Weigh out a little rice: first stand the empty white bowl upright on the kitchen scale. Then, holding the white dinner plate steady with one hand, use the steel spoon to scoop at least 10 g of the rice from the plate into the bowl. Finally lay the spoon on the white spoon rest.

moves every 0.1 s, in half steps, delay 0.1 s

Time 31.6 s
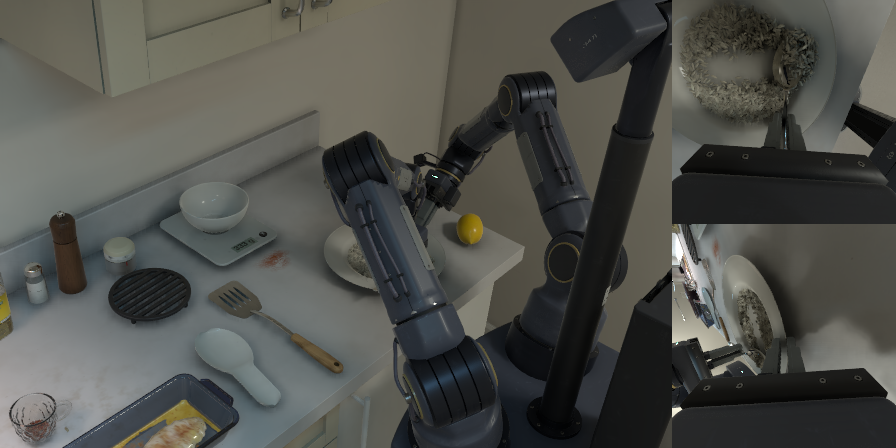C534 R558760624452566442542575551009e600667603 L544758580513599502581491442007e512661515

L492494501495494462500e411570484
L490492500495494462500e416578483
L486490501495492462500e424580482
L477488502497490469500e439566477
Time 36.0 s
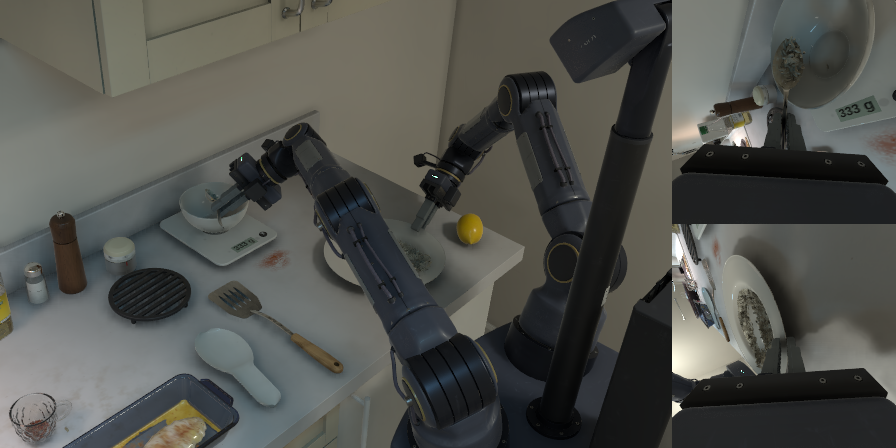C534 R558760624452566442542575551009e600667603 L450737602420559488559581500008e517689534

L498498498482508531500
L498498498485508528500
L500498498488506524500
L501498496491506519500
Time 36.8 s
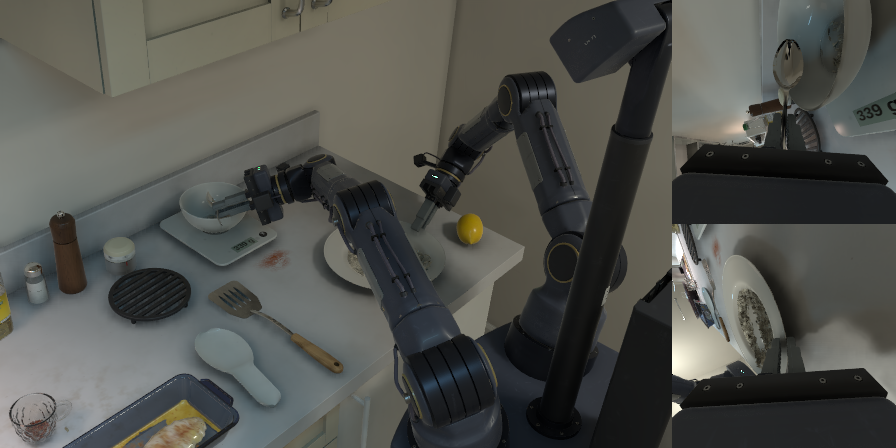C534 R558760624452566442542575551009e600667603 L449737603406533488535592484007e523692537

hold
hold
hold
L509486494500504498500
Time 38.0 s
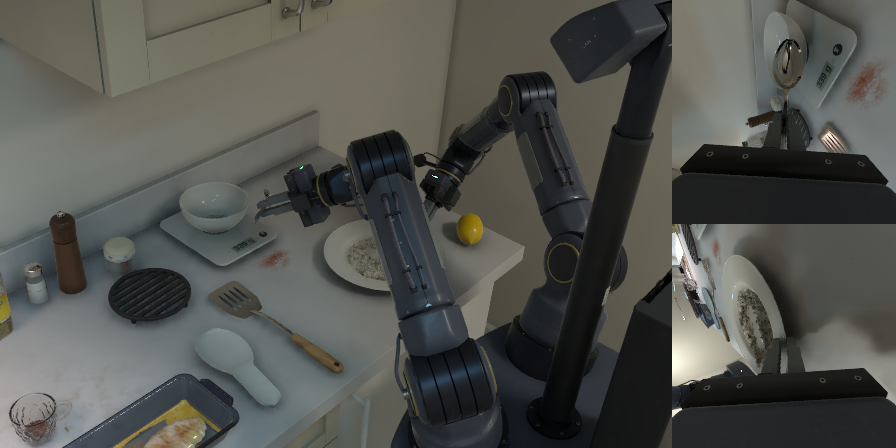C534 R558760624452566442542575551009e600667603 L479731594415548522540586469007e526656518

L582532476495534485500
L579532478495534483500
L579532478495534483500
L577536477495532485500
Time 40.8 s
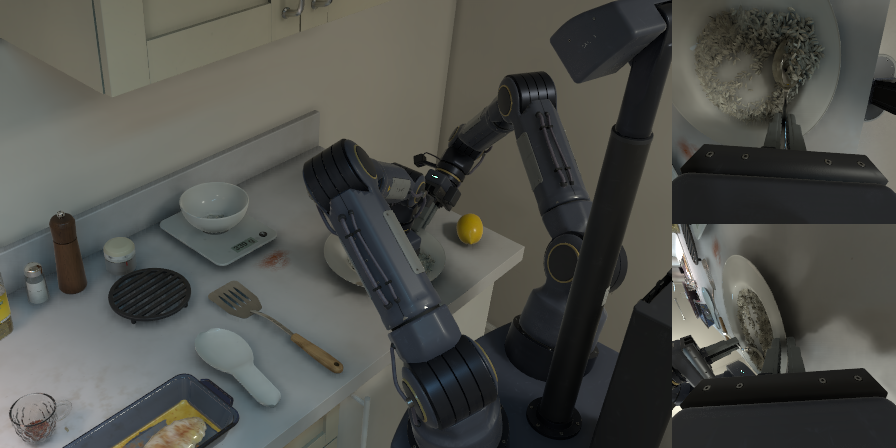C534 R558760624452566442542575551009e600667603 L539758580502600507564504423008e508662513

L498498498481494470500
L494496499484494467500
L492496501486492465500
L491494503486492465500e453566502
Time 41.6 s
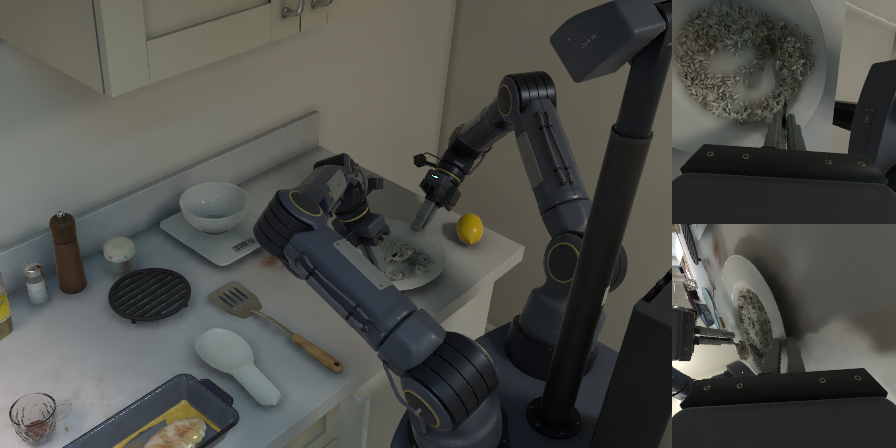C534 R558760624452566442542575551009e600667603 L533754582546588492565460435007e490684512

L431468508511470508500
L423466508514466515500
L423466508514468515500
L421464510514468515500
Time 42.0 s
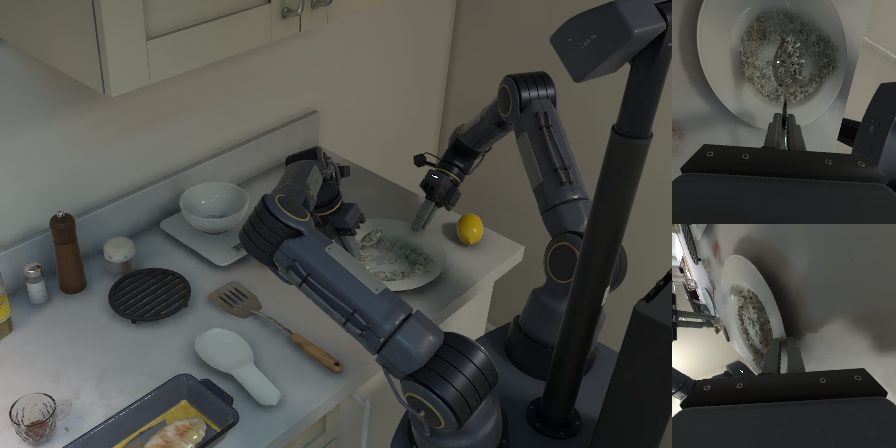C534 R558760624452566442542575551009e600667603 L517748585539592510581471450007e487678502

L423466510512468514500
L419470512510466514500
L418474516508466514500
L413480523504464513500
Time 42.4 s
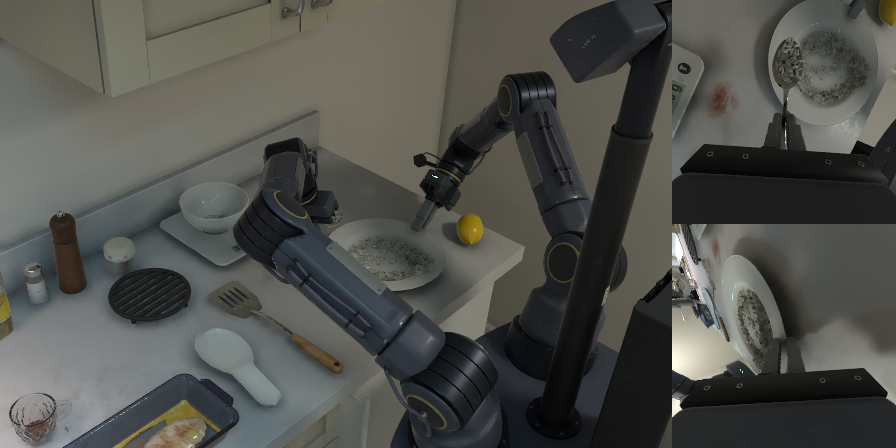C534 R558760624452566442542575551009e600667603 L500741588525594525594483470007e487672496

L414488525500464512500
L414490527498464512500
L412490527498464514500
L410488526498464514500
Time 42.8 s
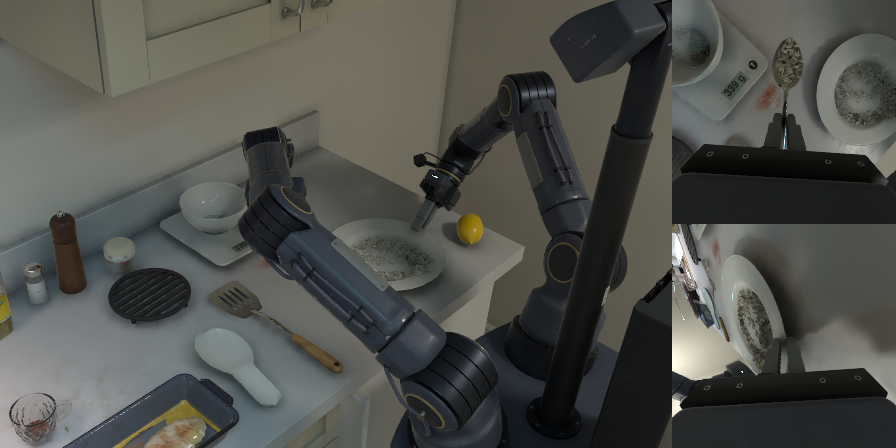C534 R558760624452566442542575551009e600667603 L481739595509595528600491497007e489673501

L414488525498464512500
L423490523498468510500
L434492518498472510500
L449492513499478508500
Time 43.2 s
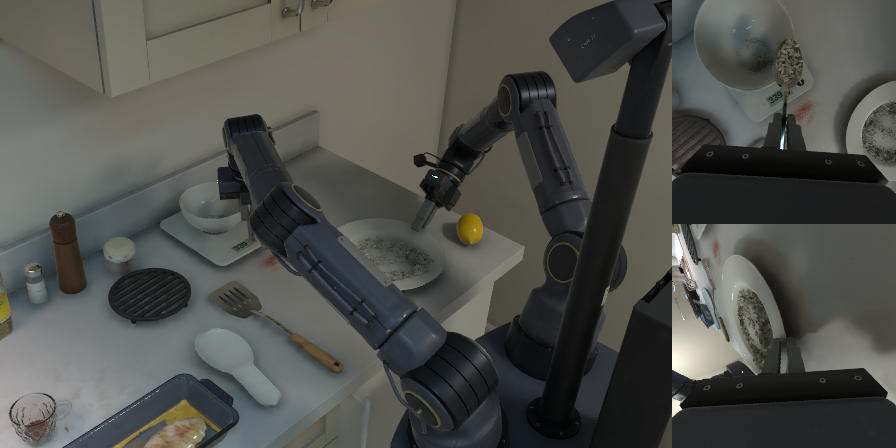C534 R558760624452566442542575551009e600667603 L464737600495596527598499521008e492678510

L466494508499486506500
L483496503499494504500
hold
L501498496
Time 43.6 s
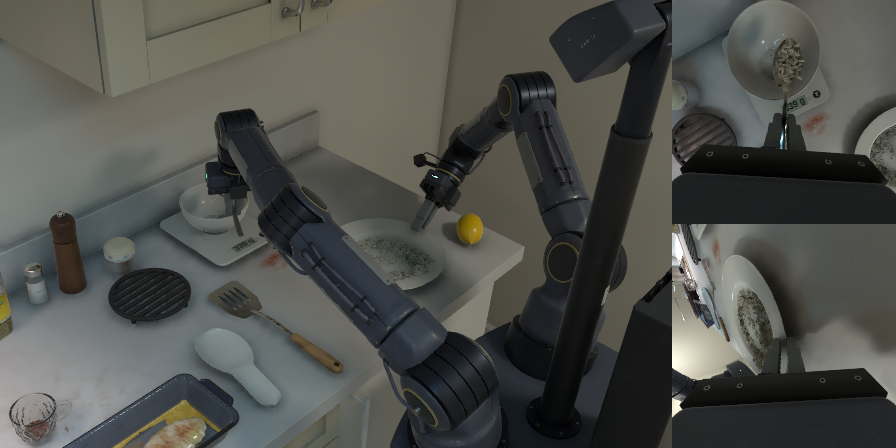C534 R558760624452566442542575551009e600667603 L459736602491596526596502527007e494681514

hold
hold
hold
hold
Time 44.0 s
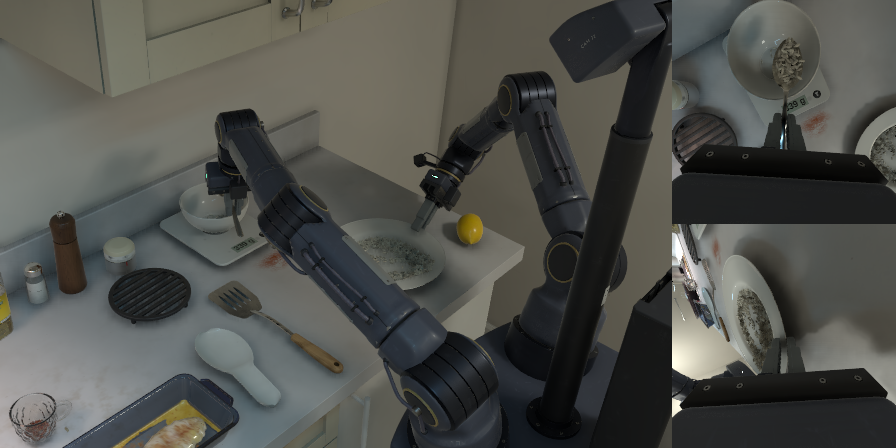C534 R558760624452566442542575551009e600667603 L459737602491596526596502527007e494680513

L498498498499500506500
L494498499494498511500
L492496499489498518500
L490498498486500524500
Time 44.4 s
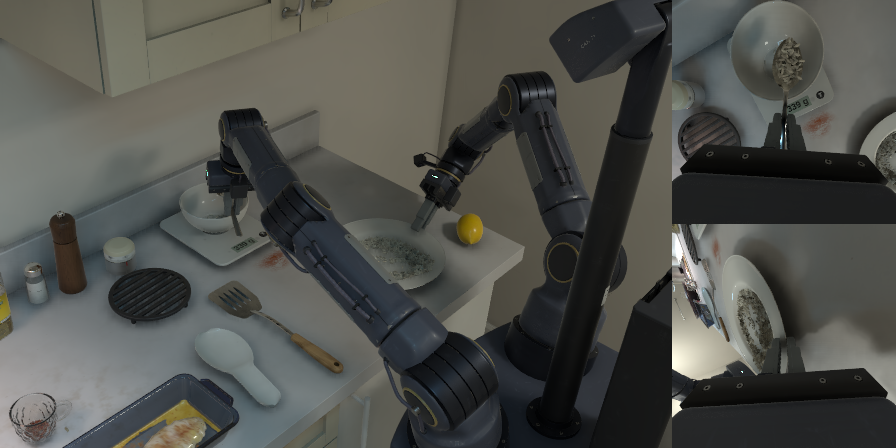C534 R558760624452566442542575551009e600667603 L458736602483596521596510528007e497680516

L488498498485500528500
L486496498482500531500
L486496498482500533500
L486498498480500533500
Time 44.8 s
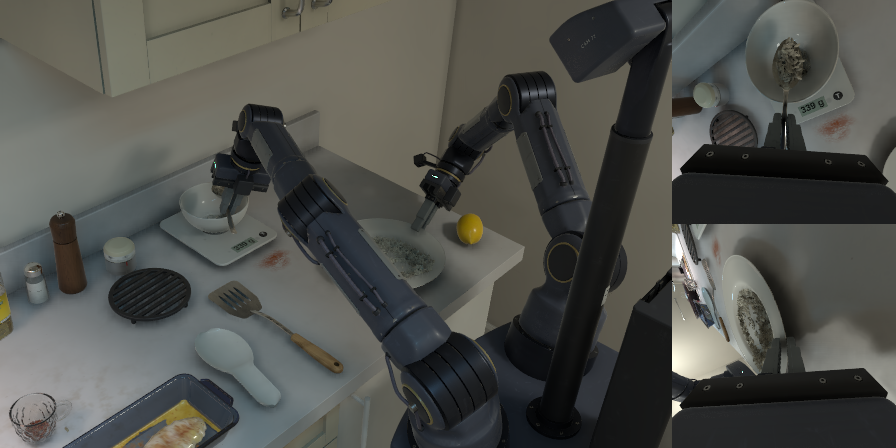C534 R558760624452566442542575551009e600667603 L455736602462592509591535525007e503681522

L486498498480500533500
L488500498480502533500
L489500496480502531500
L489500496480504531500
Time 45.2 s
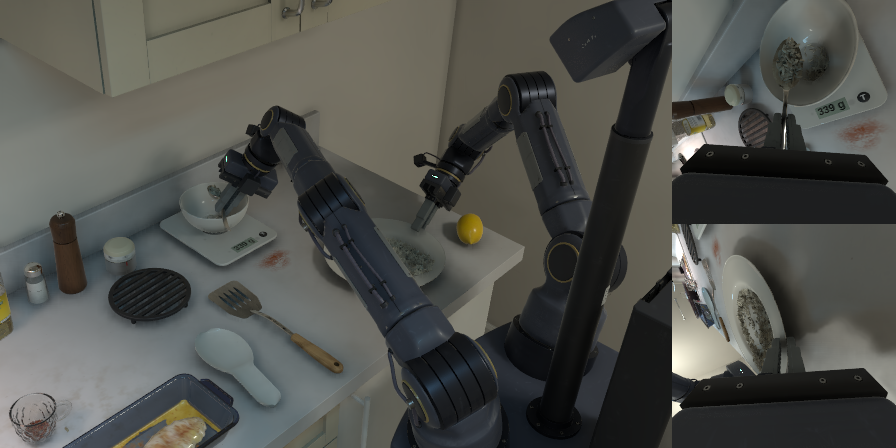C534 R558760624452566442542575551009e600667603 L452736602441581497579558517007e510685529

L491500496480506533500
L492500497480506531500
L494500497480506531500e532522524
L494498497480508531500
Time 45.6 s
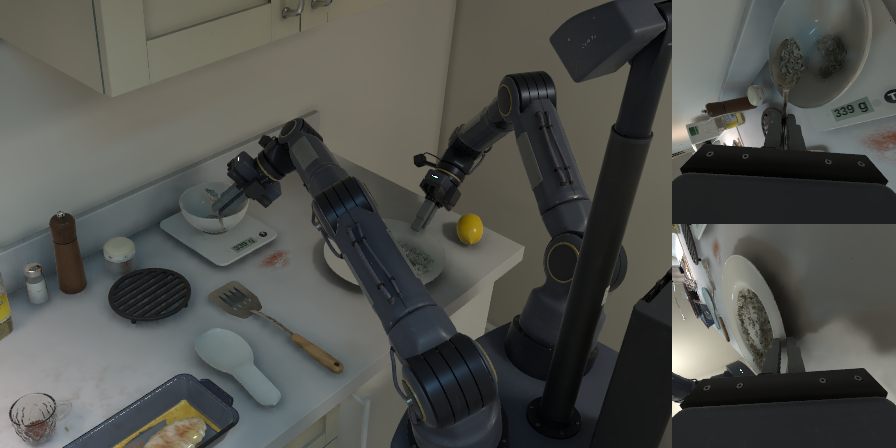C534 R558760624452566442542575551009e600667603 L450737602424564489564577504007e516689534

L496498497482508531500
L496500497482508531500
L498500498484508530500
L501498496488508524500
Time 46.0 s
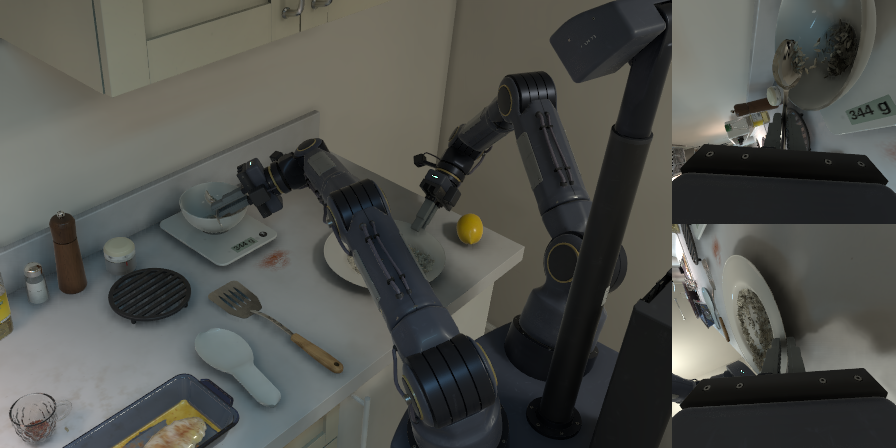C534 R558760624452566442542575551009e600667603 L449737603411543487544589489007e521691537

L501498496491506519500
L500498498494504513500
hold
L501496496500500502500
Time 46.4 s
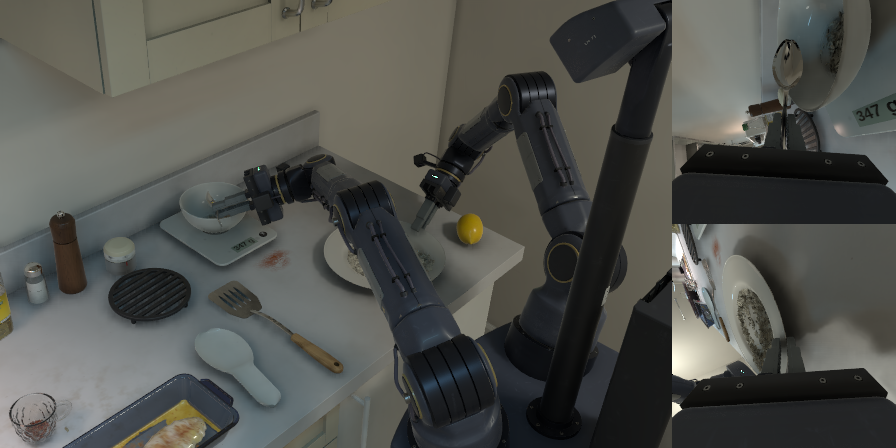C534 R558760624452566442542575551009e600667603 L449737603406533488535592483007e523692537

L501498496
hold
hold
hold
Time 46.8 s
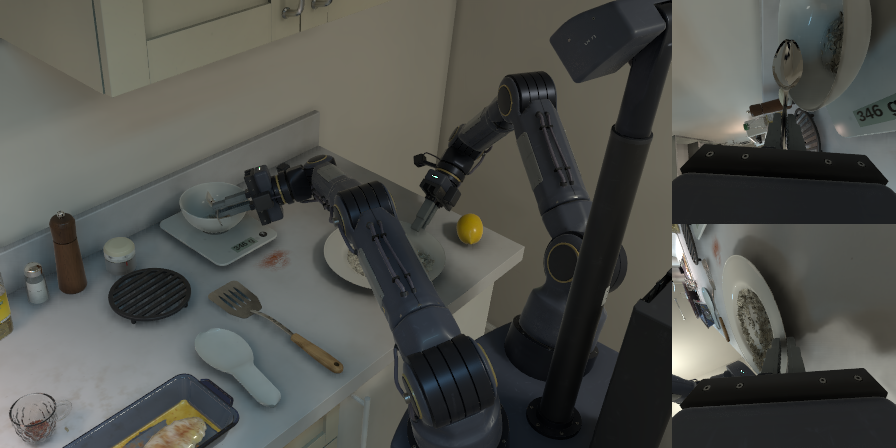C534 R558760624452566442542575551009e600667603 L450737603406533488534592483007e523692538

R501498496502502498521 L502490490503498494500
R501496496 L503482484506496491500
L506472477509492485500
L508470469512488480500
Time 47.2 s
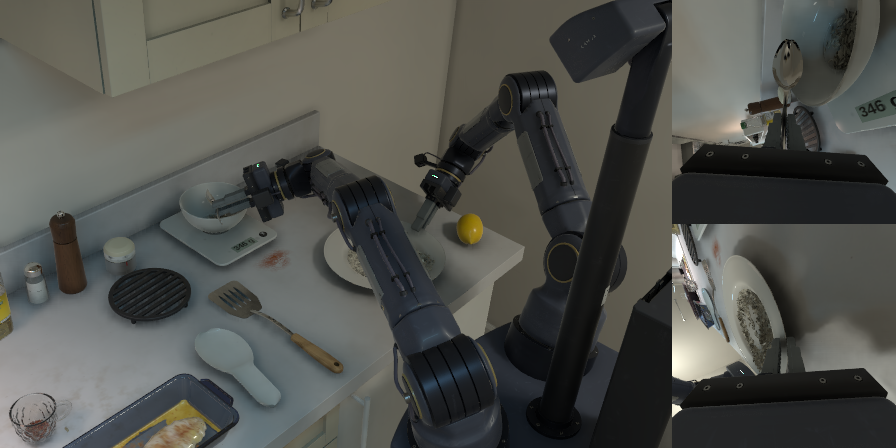C534 R558760624452566443542575551012e600666603 L450734600409539486541590488007e521687535

R498496498 L510474457514486476500
R500494498 L514486448517484473500
R507486505 L519496438519484473500
R516476515 L520506435519484473500
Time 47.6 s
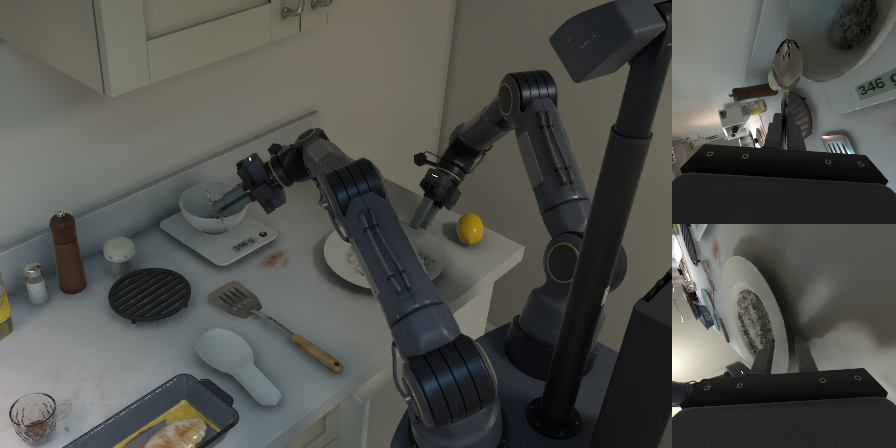C534 R558759625452567443543575551030e600666602 L453731590420557483558582503007e516673527

R522460524 L521510429519484473500
R524446527 L522512423519484473500e473442436
R524430525 L524516413519484475500
R522418522 L524520403518486477500
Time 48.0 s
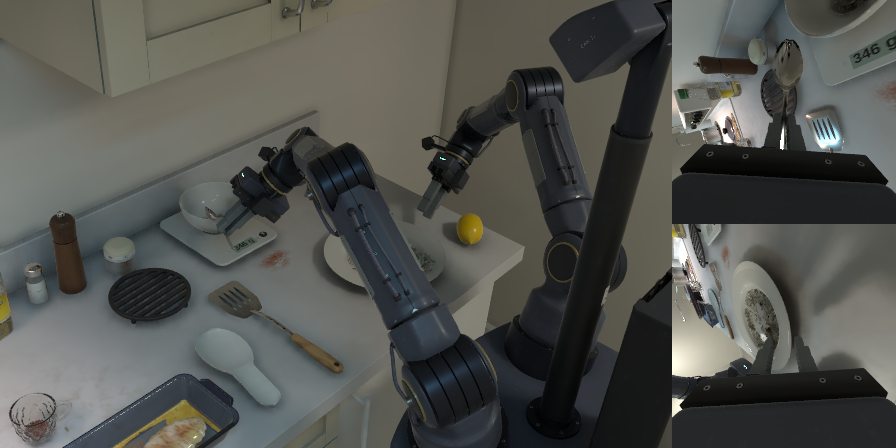C534 R563748631452567443543574551030e604662601 L457734574435574484571567522007e510660512

R519422520 L526520401520486479500
R515434517 L526520399520486481500
R512450510 L526520401518486481500
R507466505 L526520401518488479500
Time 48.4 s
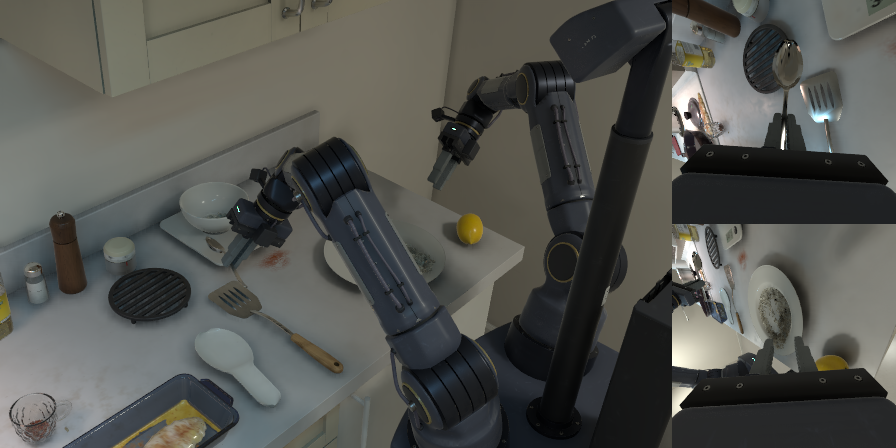C534 R567734635452567443543574551030e607659599 L463738553448585489577552537007e506649492

R504480503 L526520399520486479500
L526520401522486482500
L526520401521486484500
L525520407521488484500
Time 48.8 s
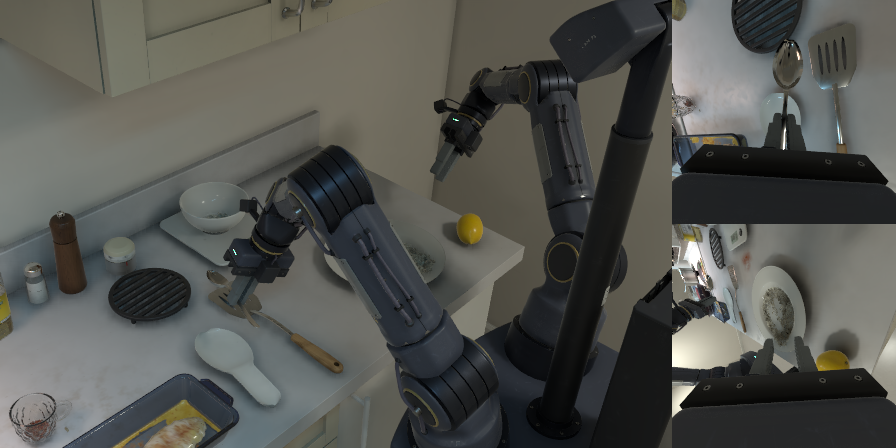C534 R567732636452567443543574551030e607658599 L468743532461592499578534552007e507641472

L524524415519490485500
L519528428517490487500
L514538446512492490500
L509548461509494494500
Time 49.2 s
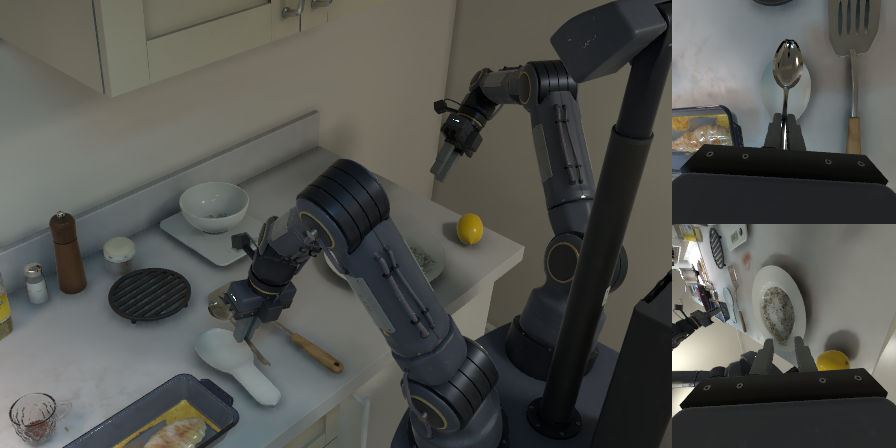C534 R567732635452567443543574551030e607658599 L472750516470595508577519561007e510639459

L509544475505496495500
L505534483505498497500
L504516491
hold
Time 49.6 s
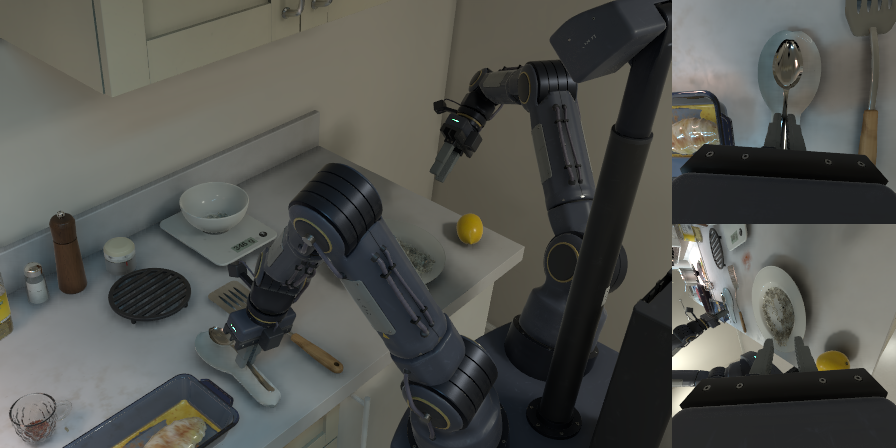C534 R567732636452567443543574551030e607658599 L473757513472595511576515563007e508640460

hold
L500500498
hold
hold
hold
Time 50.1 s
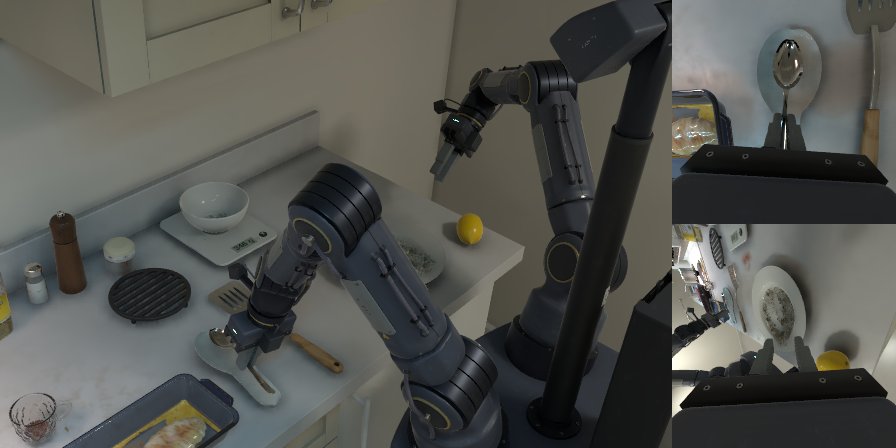C534 R567732635452567443543574551030e607658599 L473757513472595510576516563007e508640460

L500500500
hold
hold
hold
L502508498
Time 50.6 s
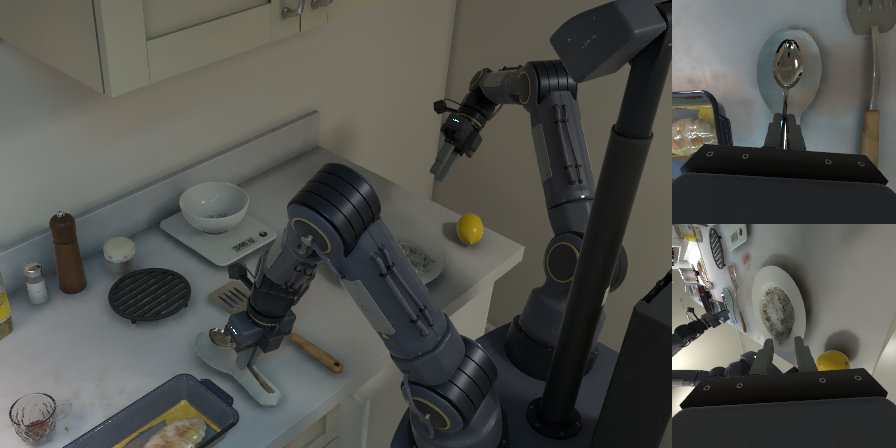C534 R567732636452567443543574551030e607658599 L473757513472595510576516563007e508640461

L502516498
L500520498
L500516498
L502510498
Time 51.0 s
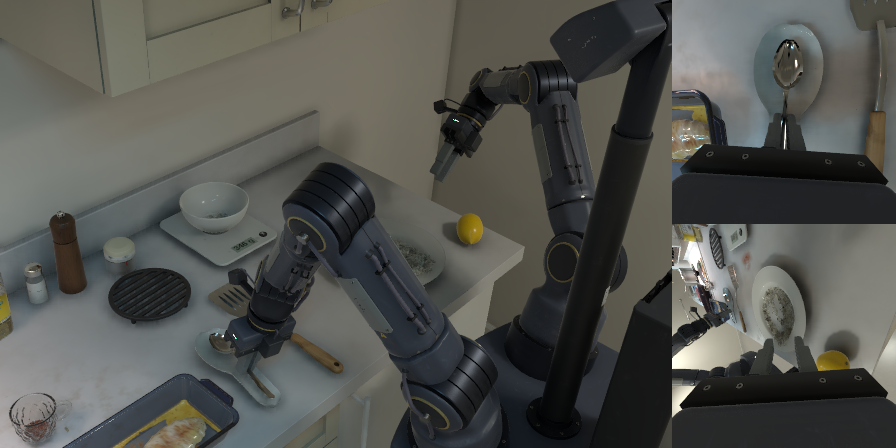C534 R567732636452567443543574551030e607658599 L473761513472595510576516563007e506642463

L502502498
hold
hold
L500500498500500500510
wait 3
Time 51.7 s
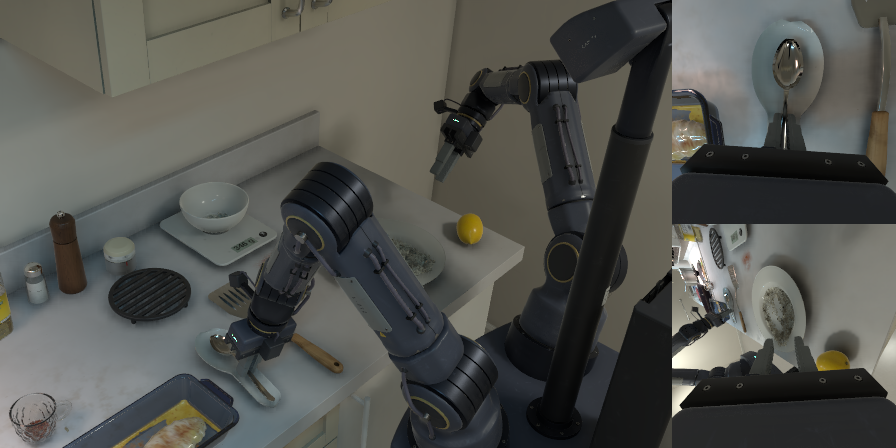C534 R567732636452567443543574551030e607658599 L473762513472595510576516563012e505642464

hold
hold
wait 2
L500494498
L500480498
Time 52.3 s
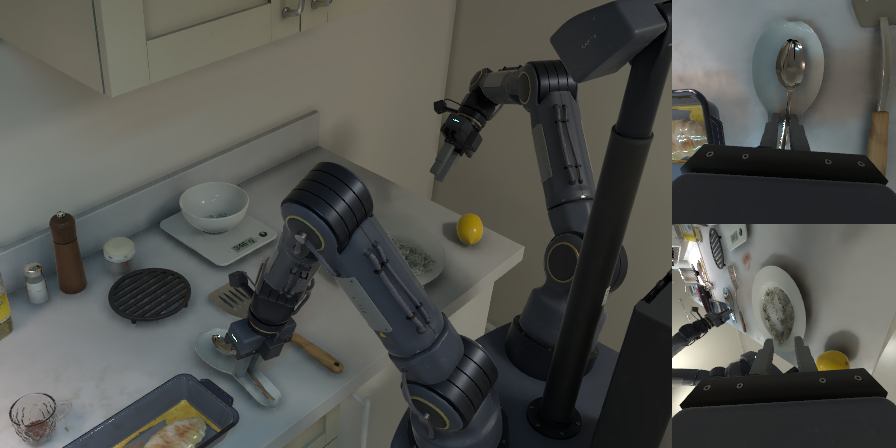C534 R567732636452567443543574551030e607658599 L473761513472595510576516563017e506642463

L500464498
L502452498
L500444498
L500432498
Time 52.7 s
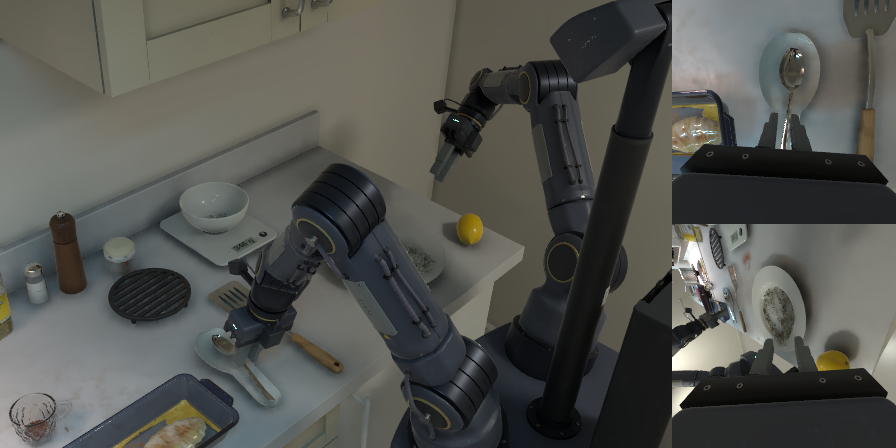C534 R567732635452567443543574551030e607658599 L473752513472595510576516563017e511639457

L500428498
L500432498
L500442498
L500458498
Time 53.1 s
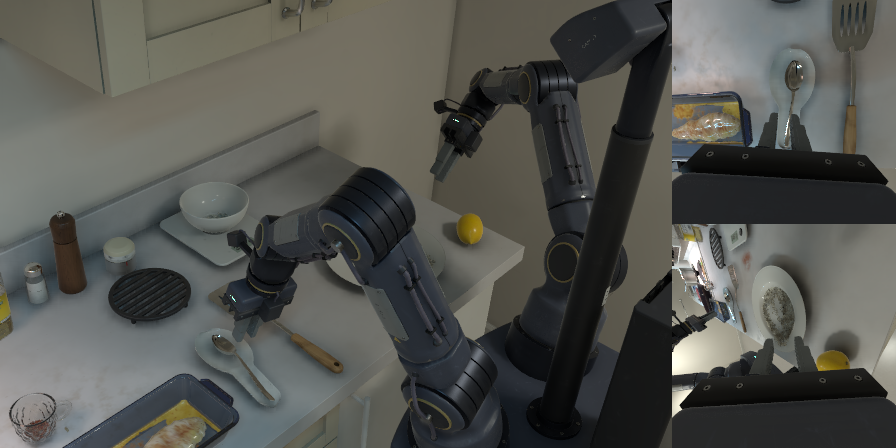C534 R567732635452567443543574551030e607658599 L473737513472595510576516563017e519636450

L500474498
hold
hold
hold
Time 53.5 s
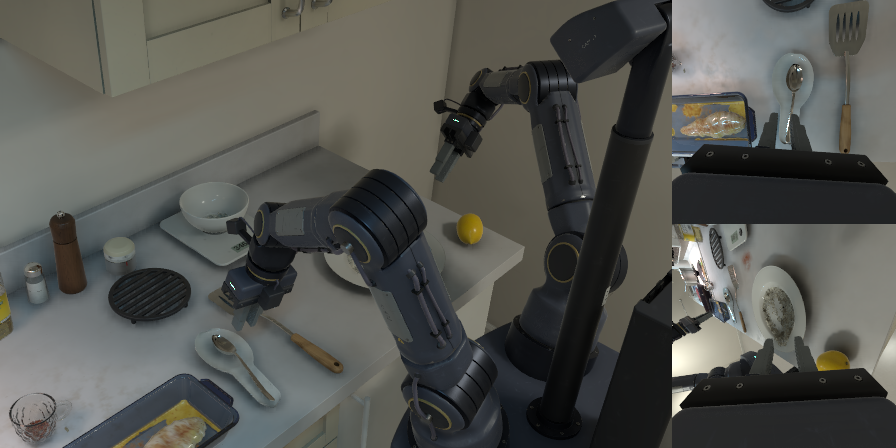C534 R567732636452567443543574551030e607658599 L473734513472595510576516563017e520635449

hold
hold
hold
hold
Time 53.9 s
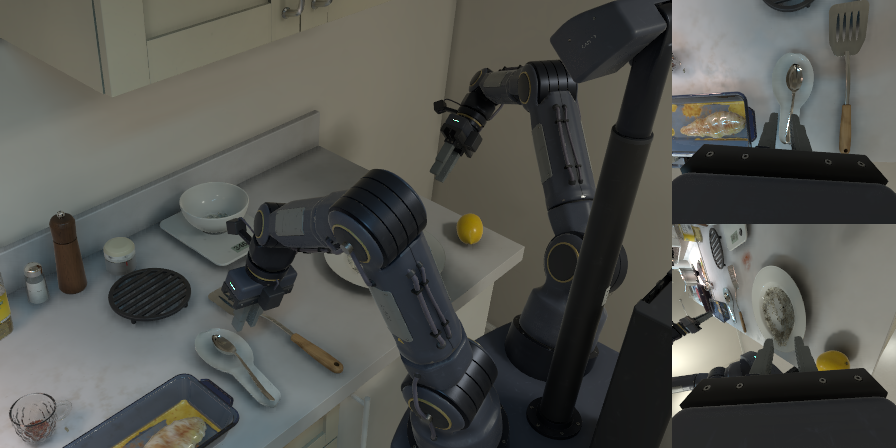C534 R567732635452567443543574551030e607658599 L473734513472595510576516563017e520635449

hold
hold
hold
hold
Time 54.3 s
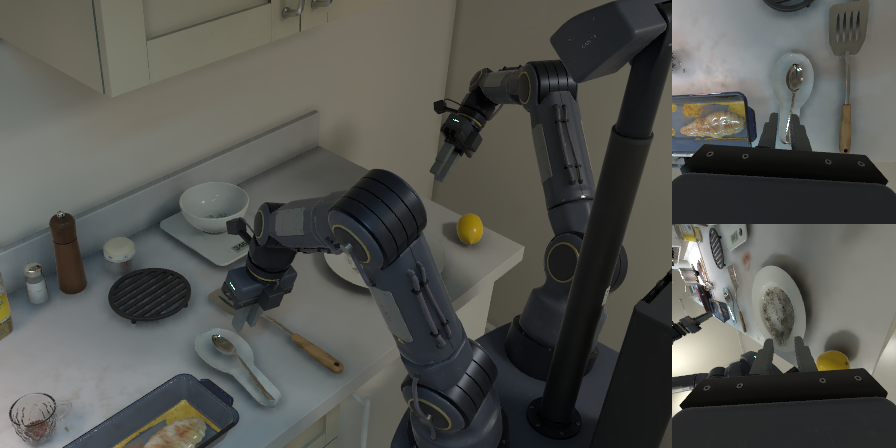C534 R567732635452567443543574551030e607658599 L473734513472595510576516563017e520635449

done
